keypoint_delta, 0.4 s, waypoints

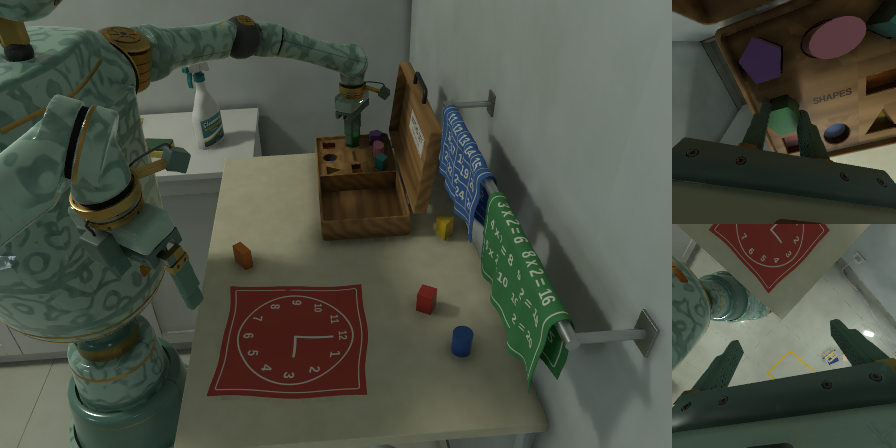R -234 455 500, 9 98 15, 86 0 -51, 110. L 20 733 1365, -1 100 -1, -45 -2 -89, 33. Base. Camera 805, -2 60 80, 100 4 0

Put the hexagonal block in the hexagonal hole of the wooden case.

R500500500 L500499501493500486506501513 B500500500
